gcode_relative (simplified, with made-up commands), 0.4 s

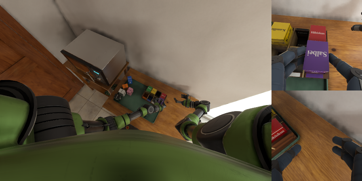R 455 -403 104, 66 30 -69, 42 -91 0, 66, tips 0 -42 145, 12 41 146, -12 41 146. L 398 -219 102, 68 -33 -65, -44 -90 0, 42, tips 0 29 145, 12 -29 146, -12 -29 146. Base. Head 5 66. Camera 92 3 1017, 40 4 -91, 9 -100 0

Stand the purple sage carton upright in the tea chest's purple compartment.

T1 G91 G1 X0.0 Y0.0 Z0.0 A0.0 B0.0 C0.0 S66.6
T2 G91 G1 X-0.1 Y0.0 Z-9.7 A0.0 B0.0 C0.0 S27.1
